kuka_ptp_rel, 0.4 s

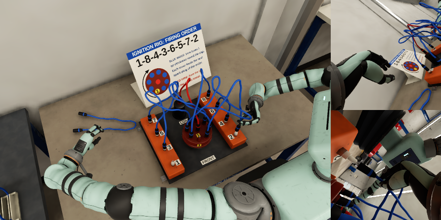R joints 74 53 -95 94 -19 90 -55, 359 -36 168, -1 100 3, -98 -1 17, 0, tips 12 32 105, 22 43 106, 4 43 106. L joints 81 85 -120 49 -105 -101 -88, 524 513 240, 49 -57 -66, -40 52 -75, 22, tips 13 -22 105, 20 -57 105, 5 -57 105. Torso joints 258. Base. Camera 4 460 1052, 52 -22 -83, -43 -90 -3

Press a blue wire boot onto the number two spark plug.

R: PTP_REL {A1 -1.23, A2 -1.00, A3 -0.06, A4 -1.82, A5 -0.85, A6 1.54, A7 -0.92}
